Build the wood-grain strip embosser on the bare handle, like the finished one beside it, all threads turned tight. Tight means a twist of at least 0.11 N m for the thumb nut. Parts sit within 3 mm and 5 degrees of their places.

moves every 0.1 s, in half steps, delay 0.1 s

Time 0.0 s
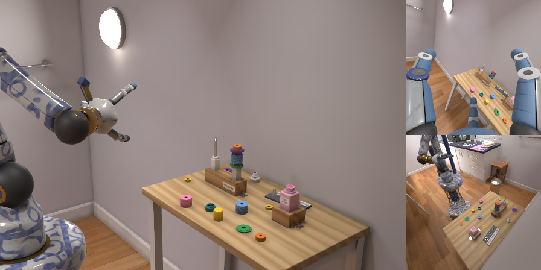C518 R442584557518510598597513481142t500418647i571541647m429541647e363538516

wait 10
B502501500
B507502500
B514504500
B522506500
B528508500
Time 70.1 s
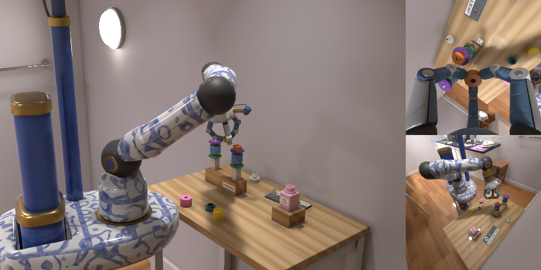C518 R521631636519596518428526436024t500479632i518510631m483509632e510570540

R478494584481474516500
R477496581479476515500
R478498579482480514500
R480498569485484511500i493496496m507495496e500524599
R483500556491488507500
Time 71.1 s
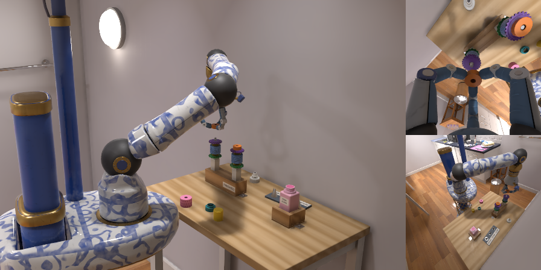C518 R512630665500600500446500416024t500479632i518509631m483509632e513576584

hold
hold
hold
R500510500
R500524500
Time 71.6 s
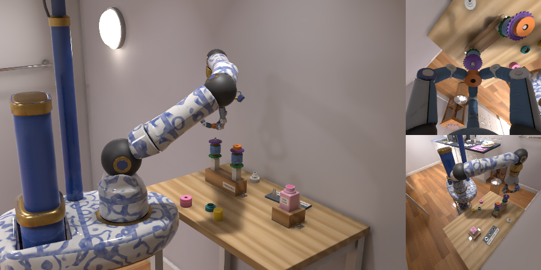C518 R512631666500600500446500416024t500479632i518509631m483509632e513576585

R502534501
R500538500
R500532500
R500522500
R500516500
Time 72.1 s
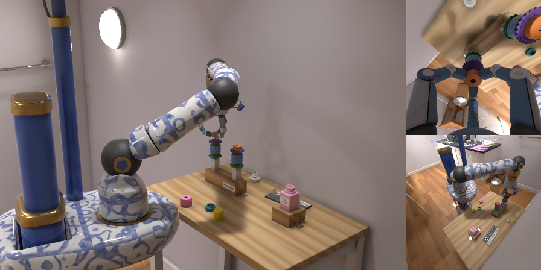C518 R512639666500600500446500416024t500479632i518509631m483509632e515579584

R500514500e506512500
R500510500
R500506500500504500500
R500504500500528500500
R500504500500558500500
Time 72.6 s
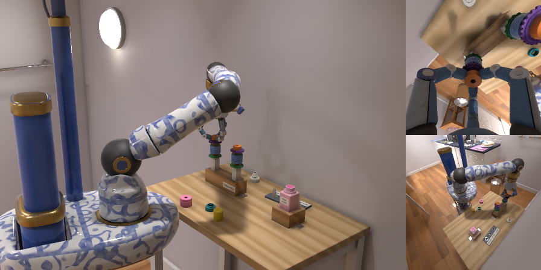C518 R512642666500600500443500418024t500479631i518509631m483509631e516581584

R500504500499584502500e489482500
R500504500499600502500
R500504500499606502500
R500504500499606502500e484476502
R500504500499608502500
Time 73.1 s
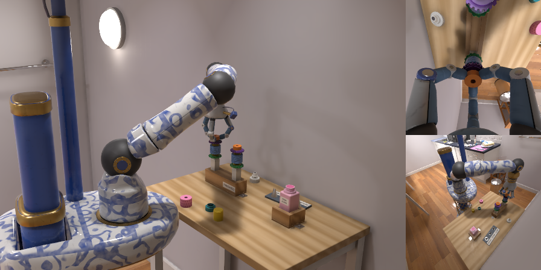C518 R512642666500600500401500487024t500479631i518509631m483509631e512575584

R502504501499608502500
R500504500500608500500e479476505
R500504500500608500500
R501506498499608502500
R501506498499608502500
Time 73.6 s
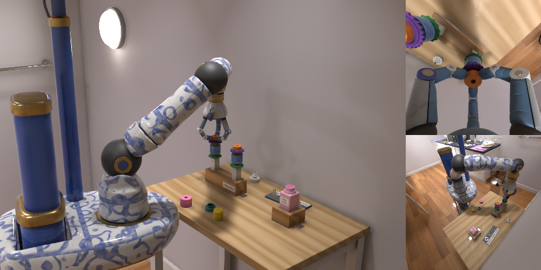C518 R513642666501600501435500576024t500479631i518509631m483509631e506568585

R500504500499608502500e477478508
R500506500499608502500
R500506500499608502500
R500506500499608502500e475482510
R500506500500608500500
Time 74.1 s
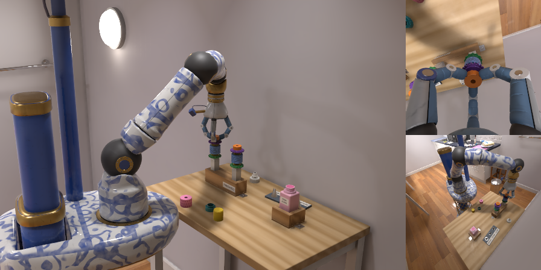C518 R513642666500600500528500596024t500479631i518509631m483509631e499561588

R501506498500608500500
R500506500499608502500e479486509
R500506500499608502500
R500506500500608500500
R498506499500608500500
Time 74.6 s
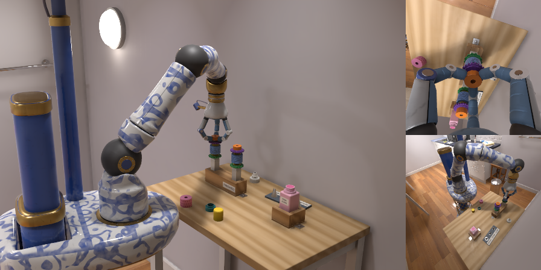C518 R513642666500600500596500529024t500479631i518509631m484509631e493557590

R500506500500606500500e479492509
R500506500500608500500
R500506500499608502500
R498506499499608502500
R500508500500608500500
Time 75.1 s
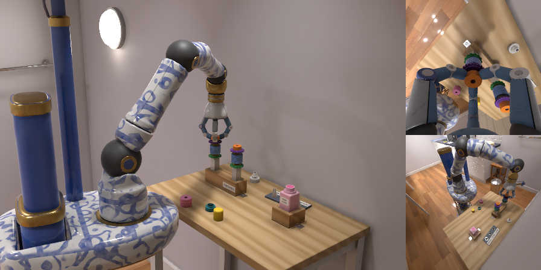C518 R513642666500600500577500437024t500479631i518509631m484509631e486554593

R499508502500608500500e483494511
R499508502500608500500e486496509
R500508500499604502500
R500508500497584501500
R500508500498564499500m506494496
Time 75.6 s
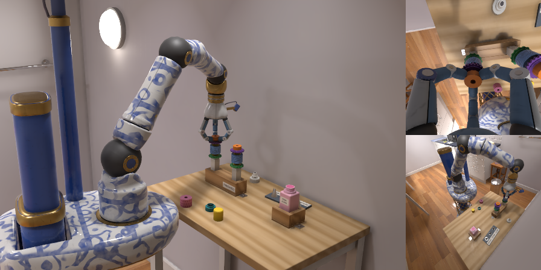C518 R512642666500600500492500400024t500479631i518509630m484509631e481552596

R500510500498554499500e458494527
R498510499499552502500e426496548
R500510500499552502500e409504564
R503510499498552499500e407516569
R502508501499548497500e414526568
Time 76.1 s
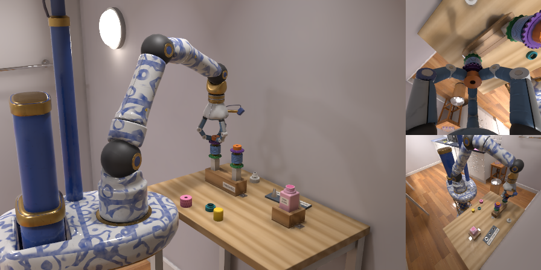C518 R512642665499600500446499416024t500479630i518509630m483508630e467551605

R499506502499530497500e445522543
hold
hold
hold
Rm507496498
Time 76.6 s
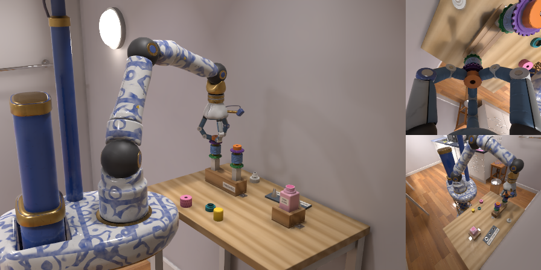C518 R512642666500600500432500427024t500479631i518509630m483508630e455555613

hold
Rt500503500i496498499m504497499
R500508500499504502500t500501500i499499500m501499499e491506512
R500508500499506502500t500499500i501500500m500500499e488510515
R499508502500500500500t500498500i501501500m499500500e492506510
R500506500500486500500t500498500i501501500m498501500
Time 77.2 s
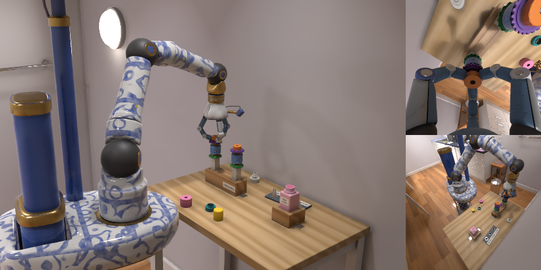C518 R512642666500600500430500428026t500478631i519509630m482509630e454555615

R501502498500462500500t500498500i502501500
R500502500500436500500t500497500i503501500m498501500
R500500500500412500500t500497500i503501500m498501500
R500500500500396500500t500497501
R500500500500392500500
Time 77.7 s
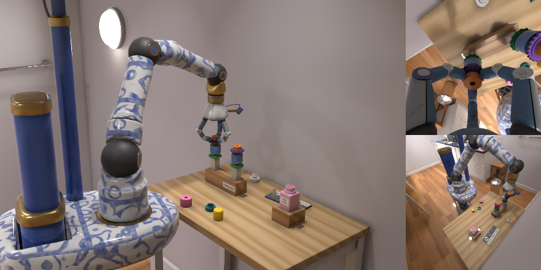C518 R512643666500600499478500402032t500474630i521511630m480510630e456554613

R502498501500392500500
R500498500500392500500i499500500m500500501
R500498500502390501500
R500498500502392501500i500501501m499502501
R503500499500392500500t500500501i501502502m498503501
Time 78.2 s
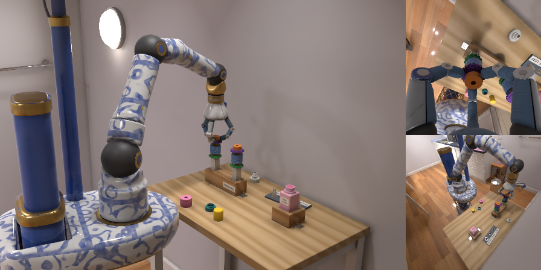C518 R512642666500600500571500430034t500473631i521511630m479510631e461552609

R500500500500392500500i502502502m498503501
R500498500500390500500m499502501
R500498500500390500500t500500501m499501501
R500498500500392500500
R500498500500392500500
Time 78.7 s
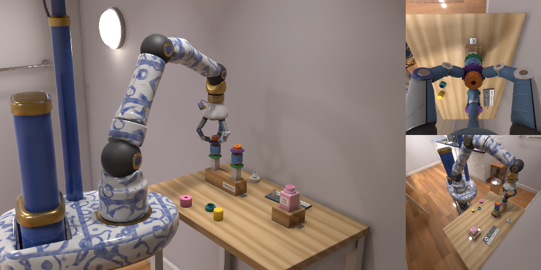C518 R513642666500600500597500523037t500473632i523513632m477513632e466551605

R500498500500392500500e511500494
R500498500500392500500
R499498502500392500500
R500498500500392500500
R500500500500390500500
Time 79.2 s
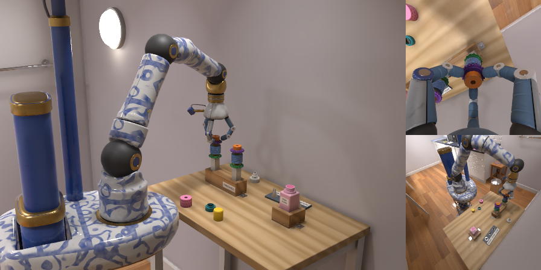C518 R513642666500600500532500595038t500473633i523513632m477513632e470551602

R500500500500392500500
R500498500500392500500
R500498500500392500500
R500498500500390500500
R500498500500390500500
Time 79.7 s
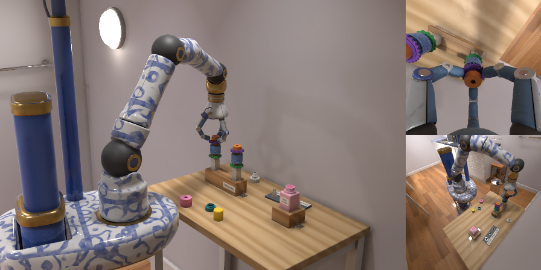C518 R513642666500600500437500578038t500473633i523513632m477513632e475551599

R500498500501392498500
R498500499501392498500
R498500499500392500500
R500498500500390500500
R501498498500392500500e514504491
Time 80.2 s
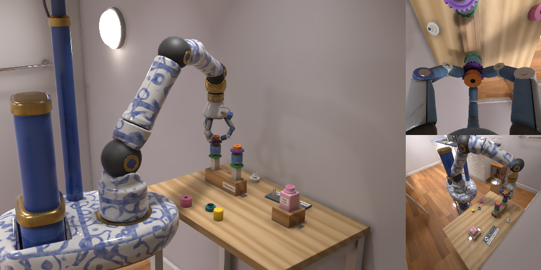C518 R512641666500600500401500487038t500473633i523513632m477513632e480552596

R499498497500392500500
R500498500500398500500
R500498500502412501500
R500500500502432501500
R500500500500464500500
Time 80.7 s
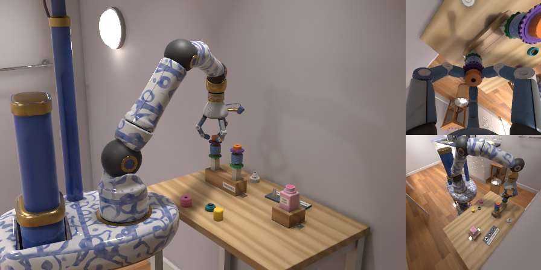C518 R512641666500600500449500414038t500473633i523513632m477513632e485553594

Re510504497
hold
R501500498500500500500
hold
hold
R501498498500504500500t500505500i497499501m503498501
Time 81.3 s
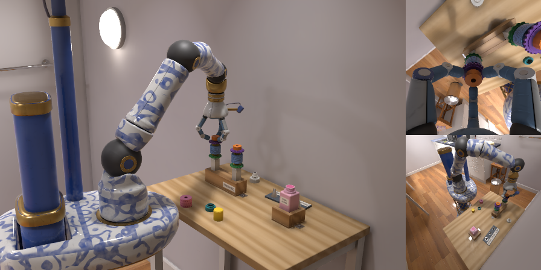C518 R512641666500600500458500409038t500473633i523513632m477513632e487554593

R499496497500508500500t500506500i496498501m504498501
R499498497500510500500i496498500m504498500
R500500500500510500500t500503500i495497500m505497500
R500500500500512500500t500503500i495497500m505497500
R500500500500514500500t500498500i499500500m501500500
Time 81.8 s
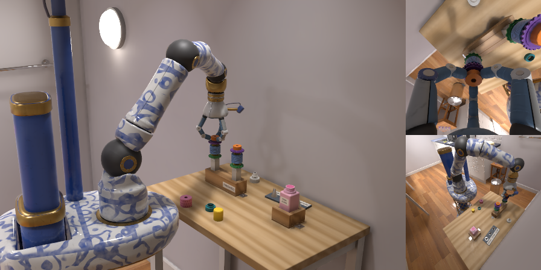C518 R512641666500600500453500412028t500478633i519511633m481511633e486554593

R500500500500522500500t500502497i495498496m504498496
R500500500500532500500t500506495i491495493m508495493
R500500500500546500500t500509495i488494492m511493492
R500498500500562500500t500506497i490495495m509494495
R500498500500582500500t500504498i493497496m506496496
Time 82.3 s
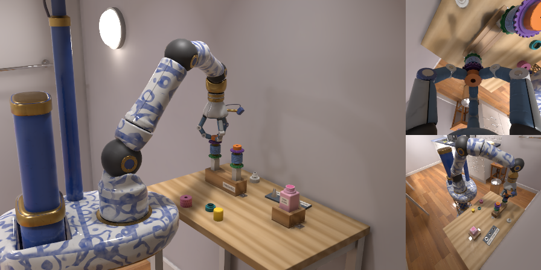C518 R512641666500600500431500427025t500479631i518509632m483510631e485553593

R498498499500596500500t500505498i491496496m507495496
R498498499500602500500t500506497i490496494m508494495
R499498502499604502500t500507496i489495493m510493494
R499500502499604502500
R500500500500604500500
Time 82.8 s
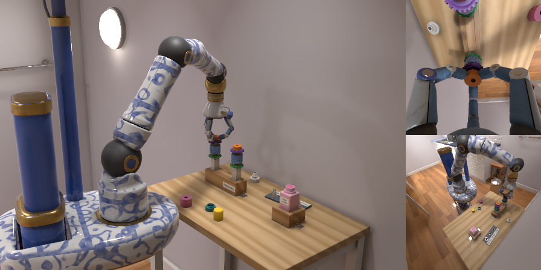C518 R512641666500600500400500506024t500479632i518509632m483510632e480552596

R500498500500606500500
R500498500500606500500
R502500501499604502500
R502500501499604502500
R500500500500604500500
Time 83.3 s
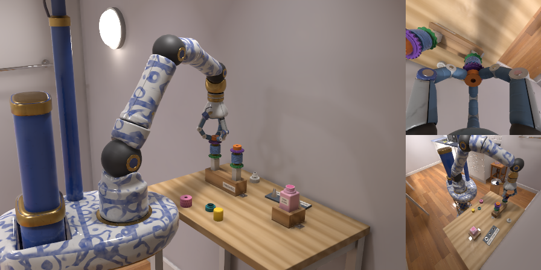C518 R512641666500600501449500586024t500479632i518509632m483510632e476551598

R500498500500606500500
R501498498500604500500
R503500499500604500500
R501500498500606500500
R500500500499604502500
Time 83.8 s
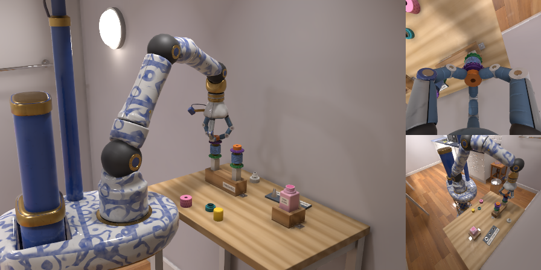C518 R513641666501600500542499591024t500479632i518509632m483510632e471551601

R500500500499604502500
R501500498500604500500m509493494
R501500498500604500500
R501500498500604500500
R501500498500606500500e477502515
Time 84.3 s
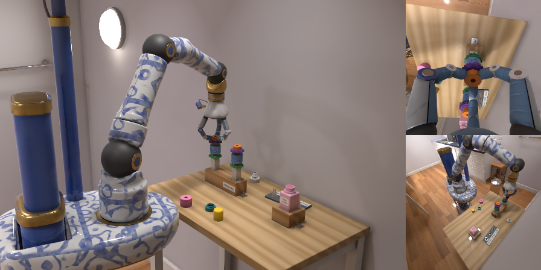C518 R513641666500600500599500516024t500479632i518509632m483510632e468551604

R499500497500606500500
R498500499500604500500
R501500498500604500500
R501500498500604500500
R498500499500606500500
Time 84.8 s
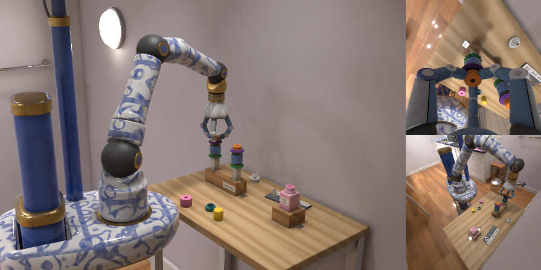C518 R513641666500600500569500427024t500479632i518509632m483510632e463552607

R498500499498604499500
R498500499498604499500
R500500500500606500500
R501500498500602500500m508492494
R500500500500590500500
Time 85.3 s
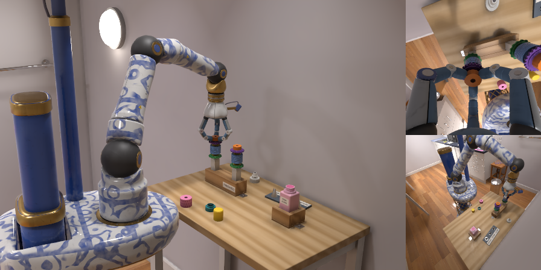C518 R512641666500600500478500402024t500479632i518509632m483510632e458553611

R498500499500572500500e480510518
R498500499500542500500
R500500500
Rt500506497i491497495m507494495
Rt500505498i493498496m506495496
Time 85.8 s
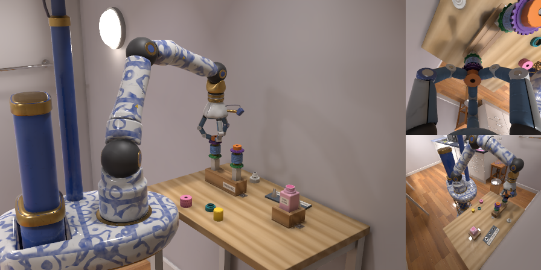C518 R512641666500600500432500427024t500479632i517509632m482509632e454555614

Rt500503498i495498497m504496497
R500500500500504500500t500501499i498499499m502499499
R500500500500506500500t500499500i501500500m501500500e493506508
R500500500500500500500t500499500m499500500
R501500498500490500500t500498500i501501500m498500500
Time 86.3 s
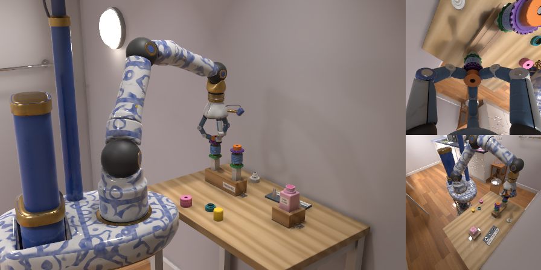C518 R512641666500600500430500429026t500477632i518509632m482510632e454555614

R501500498500466500500t500498500i502501500m498501500
R501500498500440500500t500496500i503502500m497502500
R500500500500416500500m497502500
R502500501500400500500t500499500i502502500m497502500
R502498501500394500500i502502500m498502500
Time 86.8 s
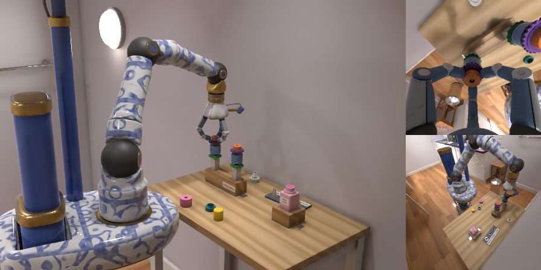C518 R512641665500600500465500406034t500473632i521511632m478511632e456554613

R500498500500392500500
R500498500500390500500
R500500500500390500500t500500501
R502500501502392501500
R500500500502392501500
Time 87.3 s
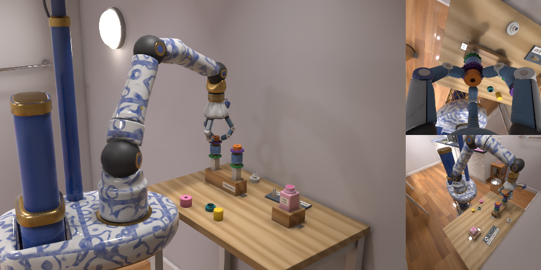C518 R513641666500600499561499421037t500474632i523513632m476513632e461552609

R500498500500392500500
R499498502500392500500
R499500502500392500500
R500500500500392500500
R500498500500392500500e512498492
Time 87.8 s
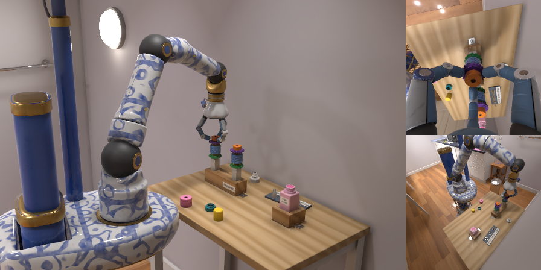C518 R513641666500600500600500509037t500473633i523513632m476513632e466551605

R500498500500392500500
R499500502500392500500
R499500502500392500500
R500498500500392500500
R498498499500392500500
